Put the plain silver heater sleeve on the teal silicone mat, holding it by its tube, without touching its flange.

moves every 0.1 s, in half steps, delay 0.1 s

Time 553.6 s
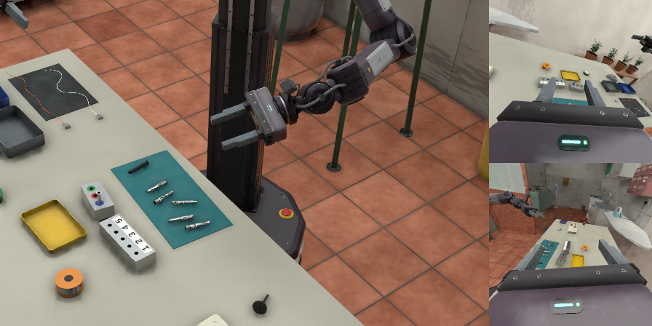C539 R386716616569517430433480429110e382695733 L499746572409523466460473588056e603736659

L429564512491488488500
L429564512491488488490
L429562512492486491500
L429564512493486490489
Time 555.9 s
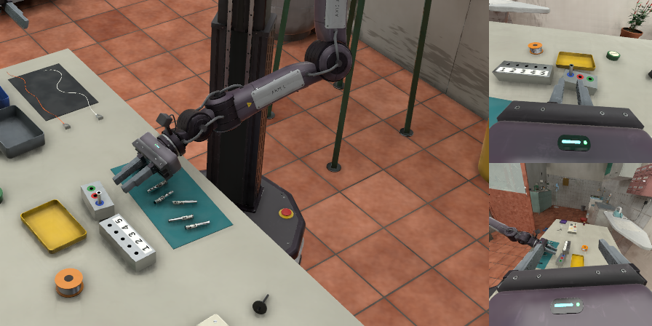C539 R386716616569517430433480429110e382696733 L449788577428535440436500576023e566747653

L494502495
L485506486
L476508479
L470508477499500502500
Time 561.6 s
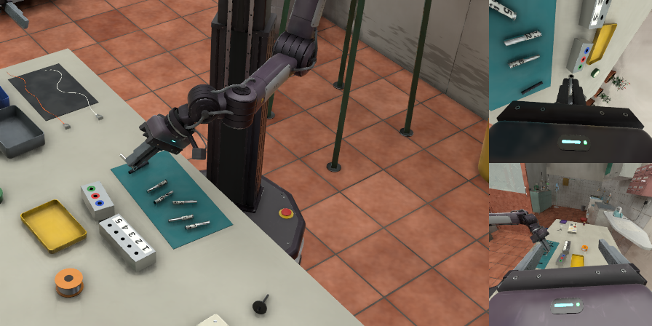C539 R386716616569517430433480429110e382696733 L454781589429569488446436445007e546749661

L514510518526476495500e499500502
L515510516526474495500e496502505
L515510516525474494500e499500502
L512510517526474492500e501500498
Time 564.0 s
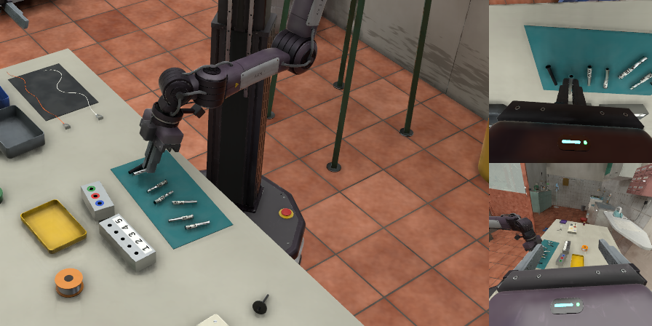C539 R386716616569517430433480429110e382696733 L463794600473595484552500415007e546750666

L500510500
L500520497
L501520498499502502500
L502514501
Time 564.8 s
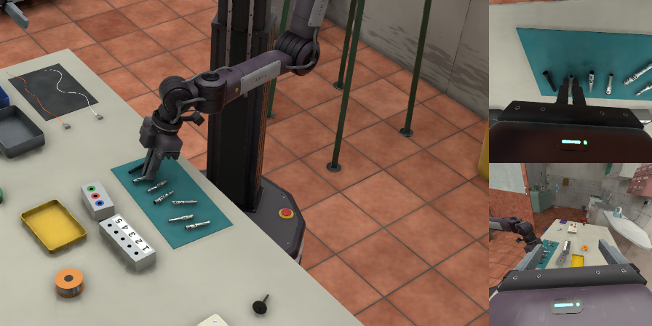C539 R386716616569517430433480429110e382696733 L462800600472595483551500414007e548750664

hold
R503498502 L503500500500500500513
hold
hold
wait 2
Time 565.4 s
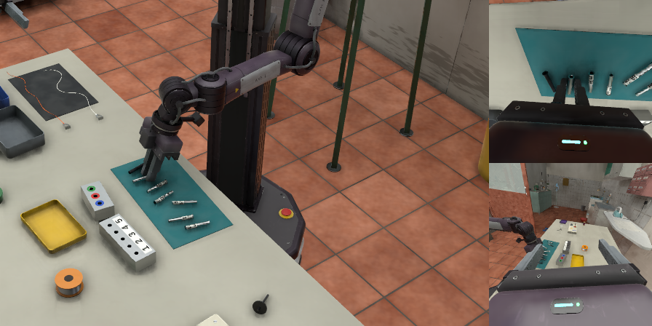C539 R386716616569517430433480429110e382696733 L462800600472595483551500414015e547750664

hold
Le502496487
Le509494472
L502498501e512490461
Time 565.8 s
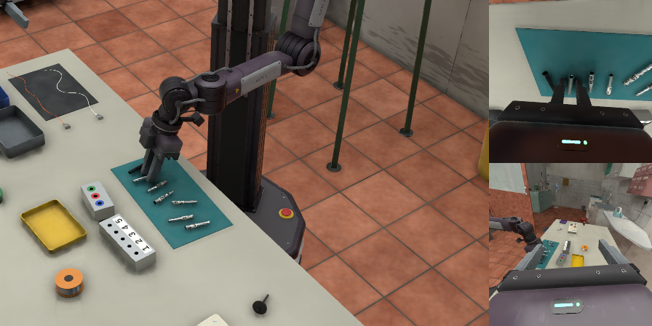C539 R386716616569517430433480429110e382696733 L462800600472595483551500414020e548750663

Le510486457
Le509484454
Le512482451
L502498501500500500500e511478448
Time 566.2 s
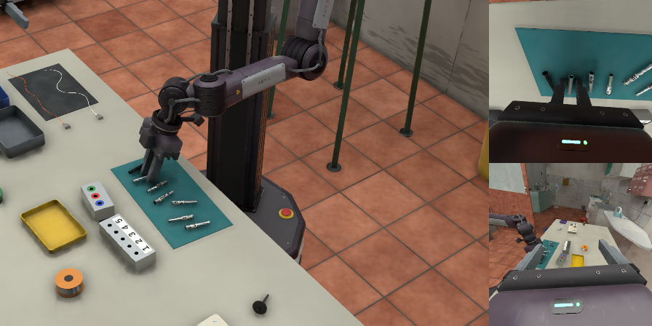C539 R386716616569517430433480429110e382696733 L462800600472594483551500414020e551747654

Le510472447
Le509468444
Le509466444
L503498502e508464446
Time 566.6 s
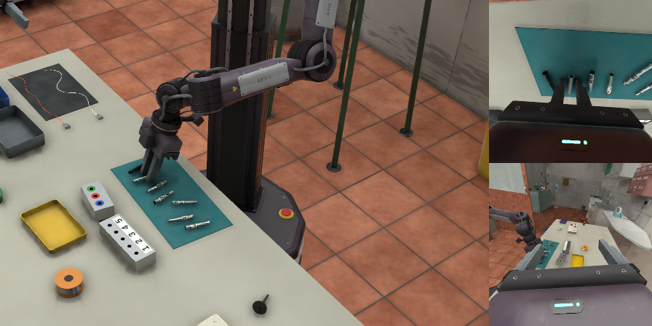C539 R386716616569517430433480429110e382696733 L462800600472594482551499414020e554742643

Le505458446
Le503454450
Le500452450
Le496450452
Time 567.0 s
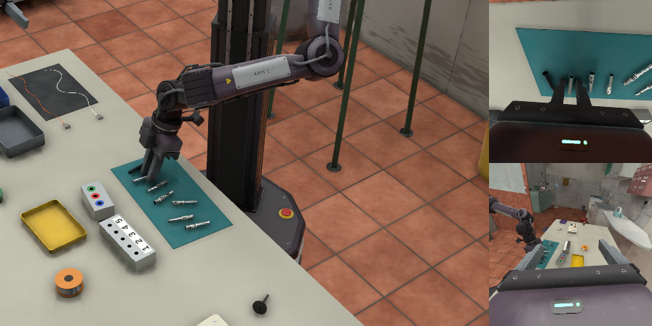C539 R386716616569517430433480429110e382696733 L462800600472594483552499414020e556733631

Le494448455
Le490446460
Le488444463
Le484442465
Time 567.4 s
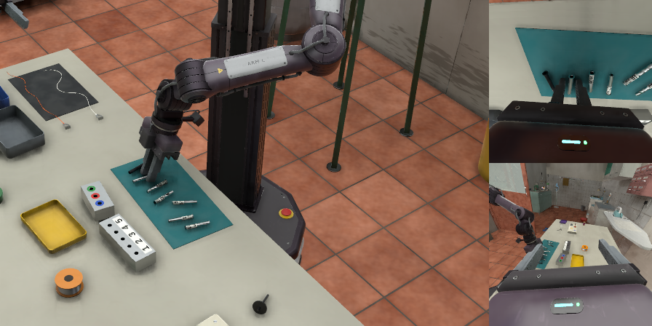C539 R386716616569517430433480429110e382696733 L462800600472594483551499414020e556721621

Le480442470
L502490501e484452478
L503478502e492470487
L508458506e504478491
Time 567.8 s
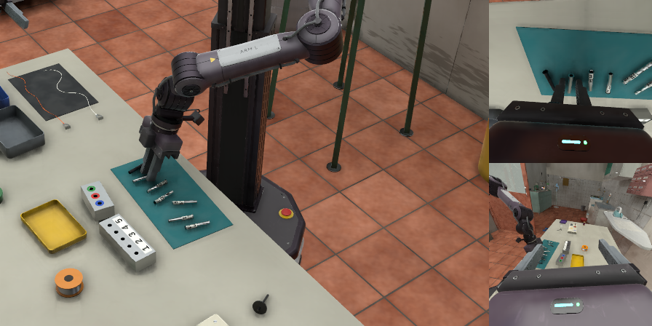C539 R386716616569517430433480429110e382696733 L462798600472594483551500414020e553709615

L516432509e517474488
L522420511e522470487
L523422512e521470488
L519434512e513468490
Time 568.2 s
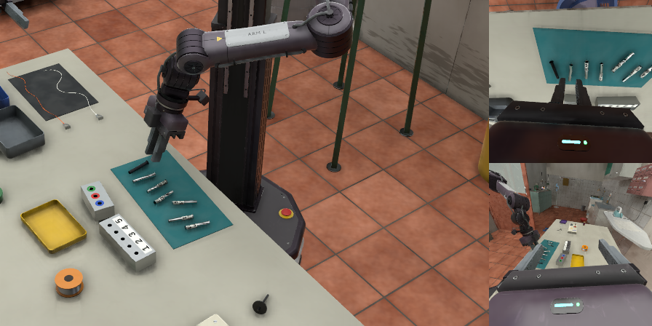C539 R386716616569517430433480429110e382696733 L465784602472594483551500414020e557703612

L513454510e504470491
L508474506e501484496
L505490504e498494499
hold
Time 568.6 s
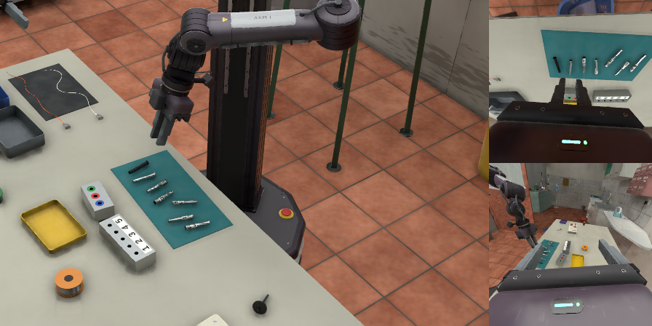C539 R386716616569517430433480429110e382696733 L468776603472594483551500414020e560698610

hold
hold
hold
hold
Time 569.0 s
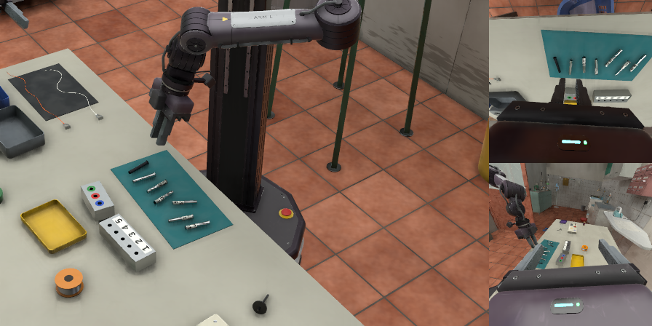C539 R386716616569517430433480429110e382695733 L468775603472595483551500414020e560697610

hold
hold
hold
hold
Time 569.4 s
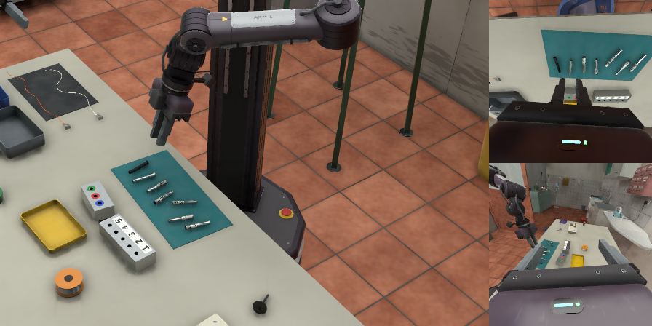C539 R386716616569517430433480429110e382695733 L468775603472595483551500414020e560697610

done
